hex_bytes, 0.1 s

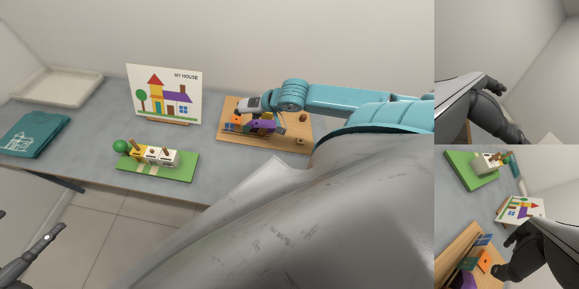R 114 482 432, 11 91 41, -96 -1 28, 26, tips 15 18 124, 16 75 125, 6 43 74. L -381 364 41, 15 1 99, 96 25 -15, 96, tips 15 12 123, 21 -106 124, 4 -106 125. Base. Head -38 58. Camera 641, 0 85 53, 100 0 0

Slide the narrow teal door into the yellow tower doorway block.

83A7DF8A27F37E07ACBB4800800800800800800800800800800800800800800800000800800800800800800800800800800800800800800
